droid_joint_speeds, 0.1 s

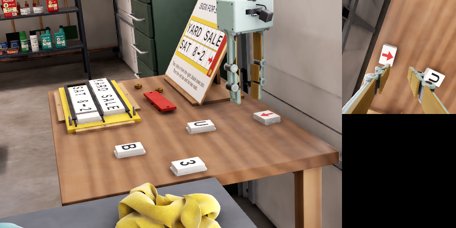R joints 6 66 49 0 67 70, 1072 -107 79, -3 1 -100, -97 -24 2, 52. Torso joints 69. Camera 587 -1341 456, 21 93 -30, 96 -25 -9

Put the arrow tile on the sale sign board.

[0.05, 0.40, -0.88, 0.03, 0.51, 0.32, 0.71, 0.000]
